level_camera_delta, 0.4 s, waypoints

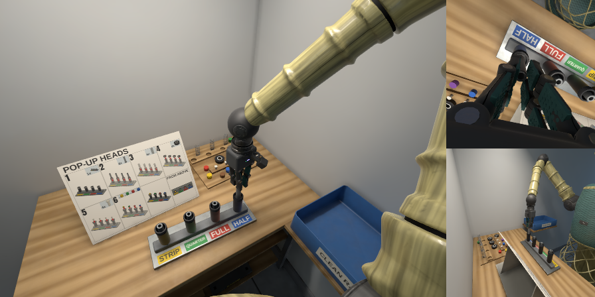R 54 507 452, 0 100 0, -79 0 -61, 13. Base. Camera 713, 0 63 78, 100 0 0

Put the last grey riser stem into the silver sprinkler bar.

R500553501500500500493 B500500500
